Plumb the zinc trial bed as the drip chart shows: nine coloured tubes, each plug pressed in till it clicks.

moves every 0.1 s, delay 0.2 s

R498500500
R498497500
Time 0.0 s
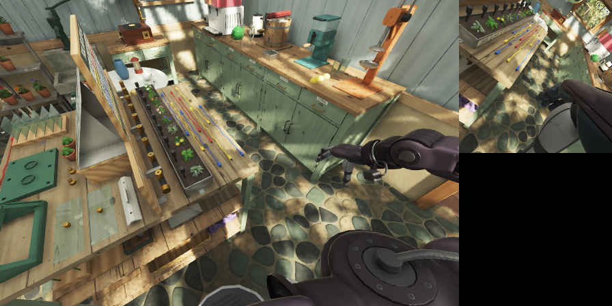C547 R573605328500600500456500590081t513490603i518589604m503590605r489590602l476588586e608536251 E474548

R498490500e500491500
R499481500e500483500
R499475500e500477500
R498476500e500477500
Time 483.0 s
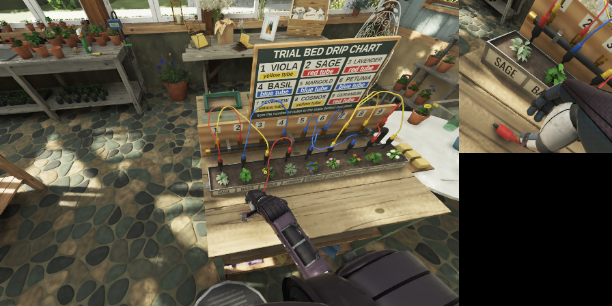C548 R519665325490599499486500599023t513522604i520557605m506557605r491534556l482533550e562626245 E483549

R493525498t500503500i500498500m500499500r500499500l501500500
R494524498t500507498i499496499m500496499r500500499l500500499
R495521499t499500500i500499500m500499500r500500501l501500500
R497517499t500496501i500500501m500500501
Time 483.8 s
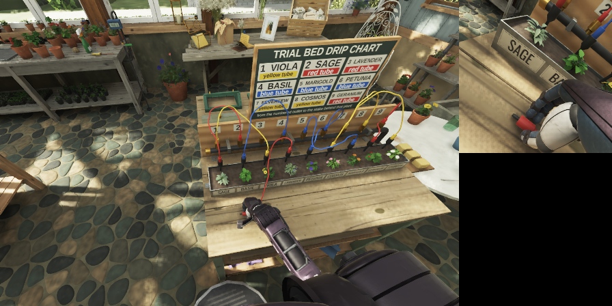C548 R517679324489599498486500599017t513525604i520554606m506555605r492534556l482533550e558628244 E483549

hold
Rt500506500i500494500m500495500
hold
Rt500506500i499493500m500495500
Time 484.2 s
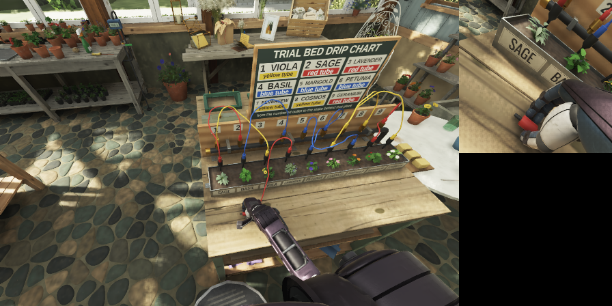C548 R516679325490599499486500599017t513525605i520554606m505554605r492534556l482533550e558628244 E483549

Rt500502499i499497499m500499500
Rt501509497i499494498m500497499r500500499l500500499
Rt502515495i498492497m499495498r500500497l501500498
Rt502519493i498490496m499493496
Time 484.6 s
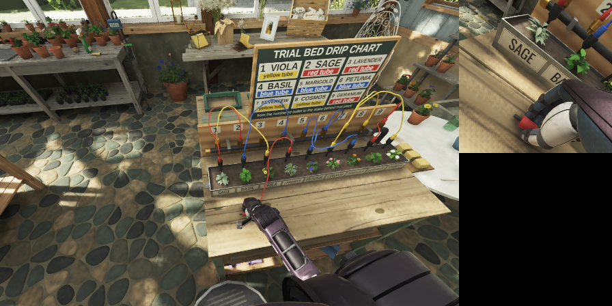C548 R516679325490599499486500599011t512526605i520550606m506551606r492534556l482533550e558628244 E483549

Rr500500498l501500498
Rm500493497r500500498l501500498
Rt503518494r500500498
Rr500500498l500500498
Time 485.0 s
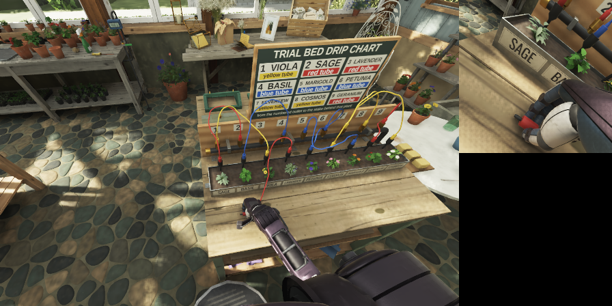C548 R516679324490599499486500599009t512528604i520550606m505550605r492534553l483533548e558628244 E483549

hold
Rr500500498l500500498
hold
Rr500501498l500501498
R499501500
R499501501
Rr500501499l500501499
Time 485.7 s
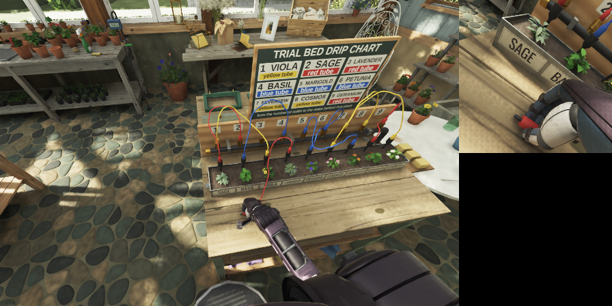C548 R516679324490599499486500599009t512528605i520550606m506550605r492534549l482533544e558628244 E483549

hold
hold
R499492500501500499500
R500482500503499498500r499501499
R501472500507498496500
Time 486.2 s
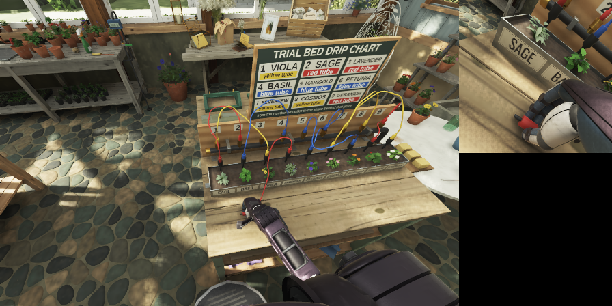C548 R516679325490599499486500599009t512528605i520549606m506550605r492535548l482535543e558628244 E483549

R502468500512497494500
R502467500515496491500
R503468500516495490500
R504471501517495489500
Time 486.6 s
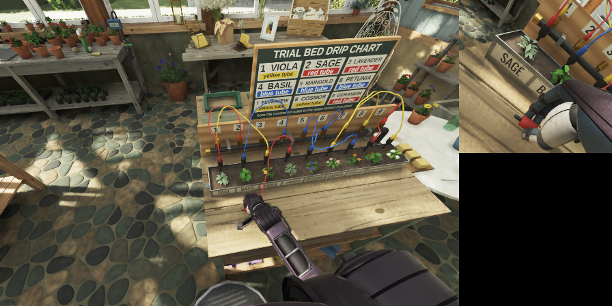C548 R518668325496599510483489598009t512528605i520549606m506550605r491536547l482535543e559627241 E483549

R505474503517496488500
R505477504516497488500
R506480504516497487500
R506481505516497486500
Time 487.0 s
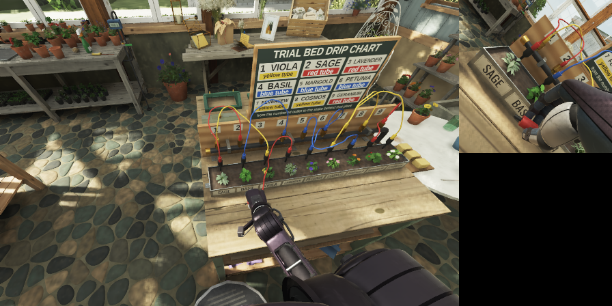C548 R520657327510594533474471592009t512528605i520549606m506550605r491536547l482535543e560626236 E483549

R507482507515497486500e502498494
R507483508514497486500e502499497
R507484510514497485500e500500498
R507485511514498484500e498501499
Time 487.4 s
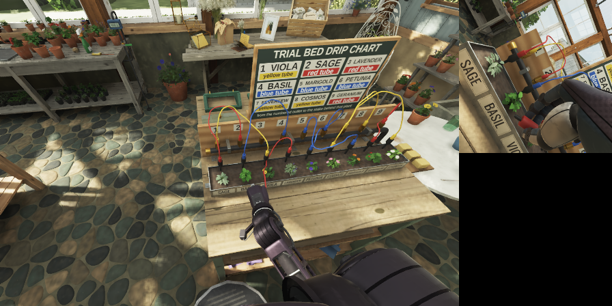C548 R524649330524582552464458583009t512528605i520549606m506550605r491536547l482535543e560626233 E483549

R507486513513498484500
R506487515512498483500
R506487518511498482500
R505487521509498482500
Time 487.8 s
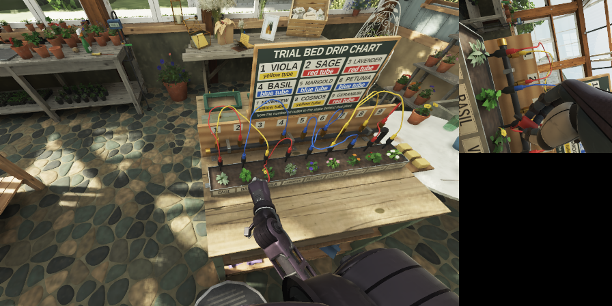C548 R527642335538564566451453574009t512528605i520549606m506550605r491536547l482535543e560626233 E483549

R505488524508498481500
R503489528507498481500
R501489532506497481500
R499490538504496480500
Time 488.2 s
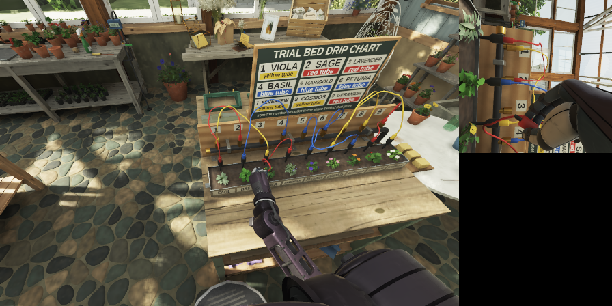C548 R530636344550544575438459566009t512528605i520549606m506550605r491536547l482535543e560627239 E483549

R499491543503496480500
R499492548501495480500
R499494552500495481500t504518493m499492496
R500496555498495483500
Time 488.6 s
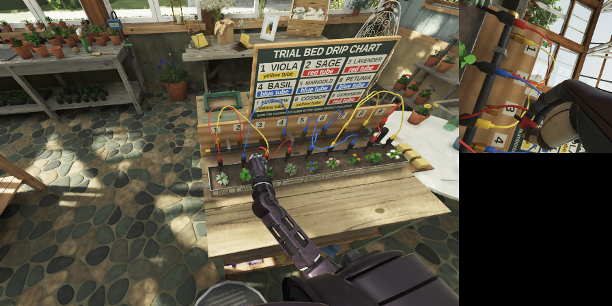C548 R531632359556525579425474561009t512528605i520549606m506550605r491536547l482535543e561627253 E483549

R502499555497495486500
R505502553498496490500
R508505550498497493500
R508508543498497496500
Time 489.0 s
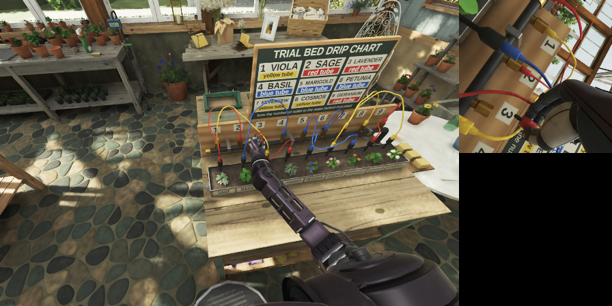C548 R531631381555514582418493556009t512528605i520550606m505550605r491536547l482535543e562622273 E483549

R509510535t502518494m500493497
R506511523e485495516
R503511512e487498509
R500507504500500500500
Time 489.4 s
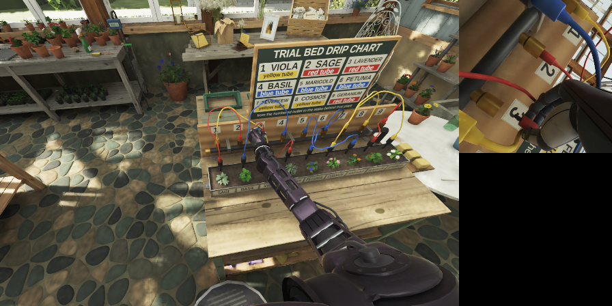C548 R535634398553512584416498554009t512528605i520549606m505550605r491536547l482535543e557617287 E483549

hold
hold
R500500499
hold
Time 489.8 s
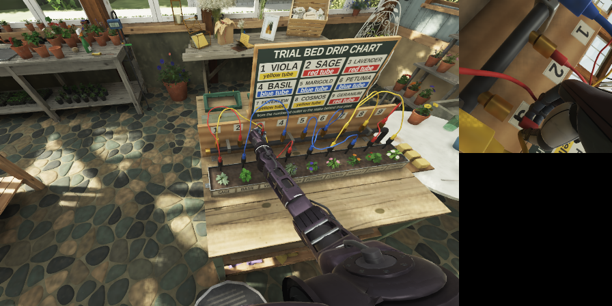C548 R536637400553512584416498554009t512528605i520549606m506550605r491536547l482535543e553617289 E483549

hold
hold
hold
hold
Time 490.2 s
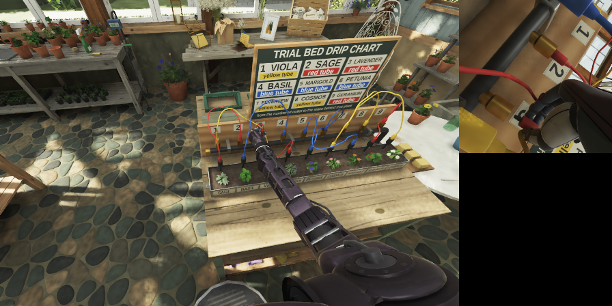C548 R536637400553512584416498554009t512528605i520549606m506550605r491536547l482535543e553617289 E483549

hold
hold
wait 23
R500500499501500502500
R500503499502500503500
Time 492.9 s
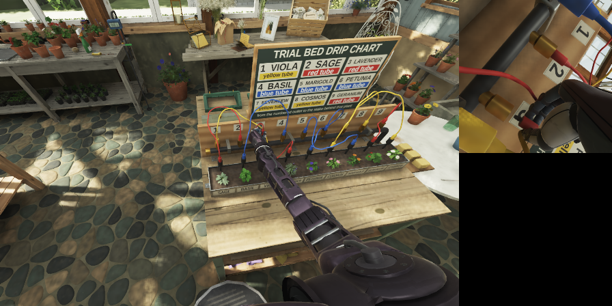C548 R536637400553512584416498554009t511528605i520549606m506550605r491536547l482535543e553617289 E483549

R500505498
R500505498
R500504499
R499504499
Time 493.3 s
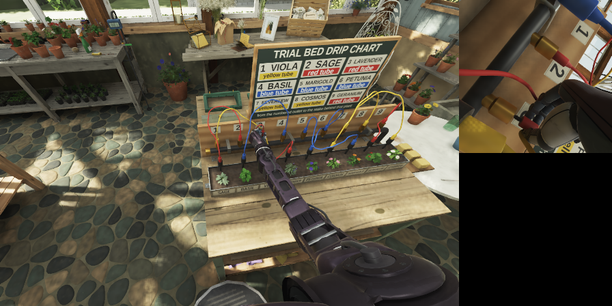C548 R536638400553513584416495554009t511528605i520549606m506550605r491536547l482535543e550618288 E483549

R499504499
R499504499
hold
hold
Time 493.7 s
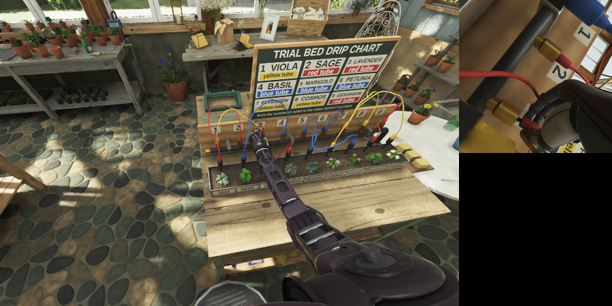C548 R536640400553512584416495554009t511528605i520549606m506550605r491536547l482535543e549619287 E483549

hold
R500504499t505525490i497487495m499489495
R501506499500500500500t505527488i497486494m499488494
R501507498t506527488i498485494m499487494
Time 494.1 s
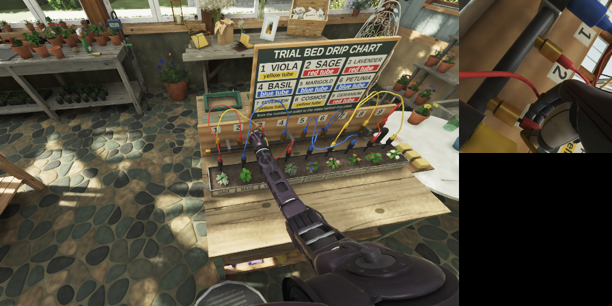C548 R536640400553512584416495554009t510528604i520549606m506551605r491536547l482535543e548619288 E483549

R501507498i498485494
R502509498
R503511498
R503512499
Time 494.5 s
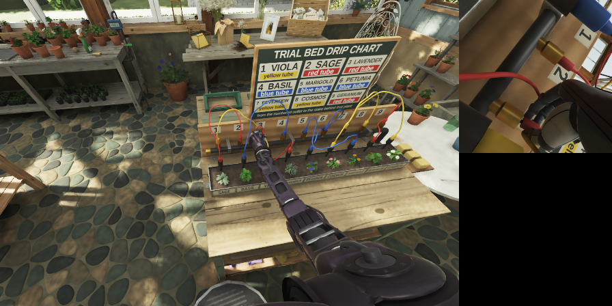C548 R536641400553511584416494554008t509529604i520549606m505551605r491536547l482535543e549618288 E483549

R502513499
R503513499
R503514499
hold
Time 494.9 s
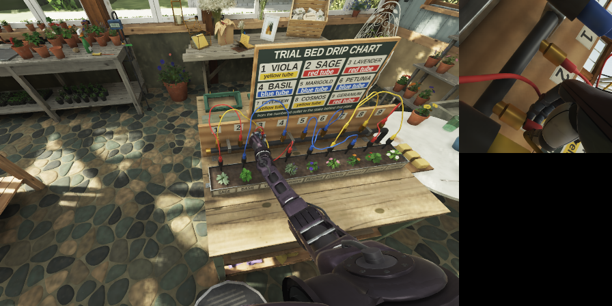C548 R537642400553511584416494554008t505530604i520549606m505551605r491536547l482535543e551617290 E483549

hold
hold
R501506499499500500500
R500501499500500500500t511526489
R500500499t510518493i499490496m500491495r500500501l500500501
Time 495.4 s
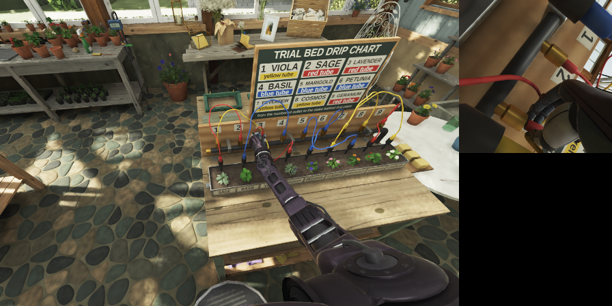C548 R537643400553510584416493554007t504530603i519549606m505551605r491536547l482535543e551617291 E483549

R500501499t508504499i500500499m500499499r500499503l501499505
Rt507493501i500507500m500505500r501497506l501499504
Rt507492501i500508500m500506500r500498506l501498505
Rt505492501i500507500m500505500l500499503
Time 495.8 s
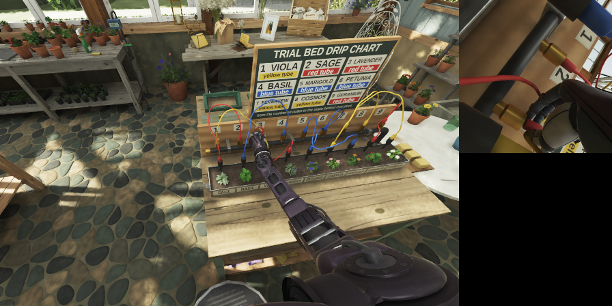C548 R536642399553510584416493553009t506529604i520550606m505552605r491536548l482534544e550618289 E483549

Rt503494500i500505500m500504500r500501503l500499502
Rt503496500i500501500r500500501l500500501
R499498499t502497500i500499500r500500501
R500495499499500499500t501498500
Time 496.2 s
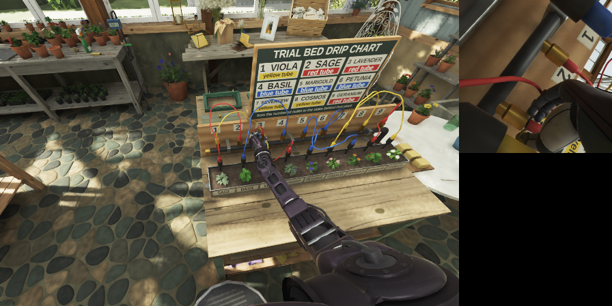C548 R536643399553511584416493554024t513521605i520558605m505558605r491534555l482533549e550618288 E483549

R501491499498500497500t500499500m501500500
R502489499498500497500t499500500e498504495
R502488499499499497500t499501500e504501498
R503489499499499497500t498502500m500499500e512497501
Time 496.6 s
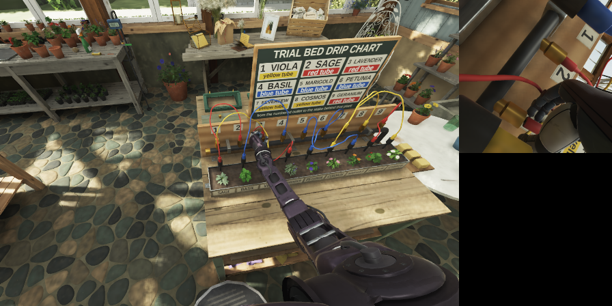C548 R537641399553511584416495554027t515519604i520557605m505559605r491534555l482533550e549619287 E483549

R503491499
R501495499499500498500t499502500
hold
hold
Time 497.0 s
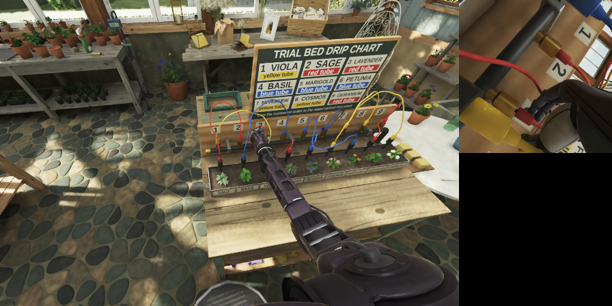C548 R538637399552510584415499553024t513520604i520557605m506558605r491534555l482533550e552618287 E483549

Rt500505500i500495500m499495500
hold
Rt500504500i500494500m500495500
R500499499t500504500i500500499m500495500
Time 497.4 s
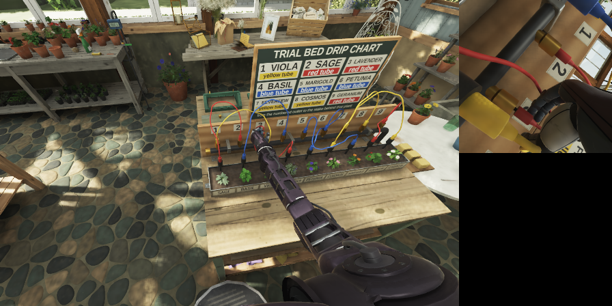C548 R538637399553511584415501553023t513522604i520557605m506557605r491534555l482533550e553618287 E483549

Rt500504500i500501499m500495500
R500499499t500504500m500495500
Rt500504500m500495500
Rt500504500i500501500m500500499
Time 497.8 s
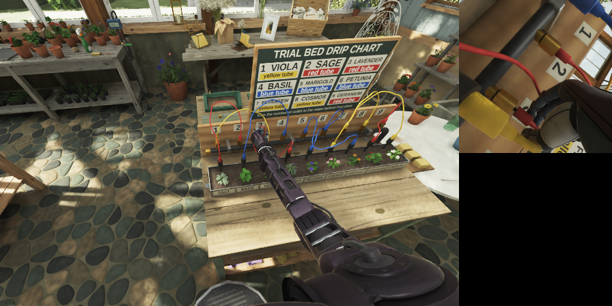C548 R538637399553511584415500553011t513528604i520555605m505549605r491534555l482533550e553618287 E483549

Rt500504500m500501499
Rt500503499i499499500m500496499
Rt501509496i499495499m500492497r500500498l500500499
Rt501511496i499494499m499491497l501500498
